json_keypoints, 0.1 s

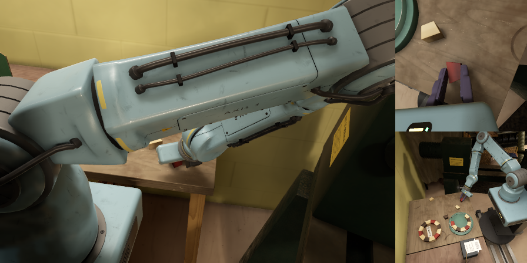R 411 -148 28, 56 32 -76, 49 -87 0, 24. Camera -157 -213 513, 81 4 -58, 11 -99 8
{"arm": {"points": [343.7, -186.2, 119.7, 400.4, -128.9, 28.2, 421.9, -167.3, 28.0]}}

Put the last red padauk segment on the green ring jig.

{"arm": {"points": [344.2, -186.4, 121.3, 406.3, -138.8, 29.7, 416.4, -156.5, 29.6]}}
